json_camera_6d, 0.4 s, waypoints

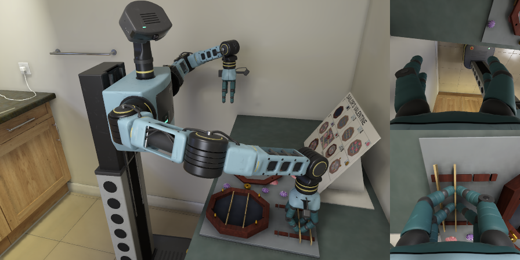R 317 284 831, 4 90 44, -96 -9 27, 0, tips 19 -7 131, 19 8 131, -19 8 131, -19 -7 131. L 162 -165 1312, 4 90 44, -18 44 -88, 112, tips 19 66 131, 19 -66 131, -19 -66 131, -19 66 131. Base. Camera 662, -4 -90 -44
{"right": {"position": [0.317, 0.284, 0.831], "rotation": [-0.278, 0.437, -0.855, -0.960, -0.087, 0.267], "gripper": 0.000, "thumb": [0.019, -0.007, 0.131], "index": [0.019, 0.008, 0.131], "middle": [-0.019, 0.008, 0.131], "ring": [-0.019, -0.007, 0.131]}, "left": {"position": [0.162, -0.165, 1.312], "rotation": [0.983, 0.043, -0.179, -0.179, 0.443, -0.878], "gripper": 0.112, "thumb": [0.019, 0.066, 0.131], "index": [0.019, -0.066, 0.131], "middle": [-0.019, -0.066, 0.131], "ring": [-0.019, 0.066, 0.131]}, "base": [0.000, 0.000, 0.000]}

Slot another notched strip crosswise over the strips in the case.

{"right": {"position": [0.316, 0.266, 0.823], "rotation": [-0.279, 0.432, -0.858, -0.960, -0.093, 0.265], "gripper": 0.000, "thumb": [0.019, 0.005, 0.124], "index": [0.019, -0.011, 0.120], "middle": [-0.019, -0.010, 0.121], "ring": [-0.019, 0.012, 0.121]}, "left": {"position": [0.162, -0.164, 1.312], "rotation": [0.983, 0.042, -0.179, -0.179, 0.444, -0.878], "gripper": 0.112, "thumb": [0.019, 0.066, 0.131], "index": [0.019, -0.066, 0.131], "middle": [-0.019, -0.066, 0.131], "ring": [-0.019, 0.066, 0.131]}, "base": [0.000, 0.000, 0.000]}
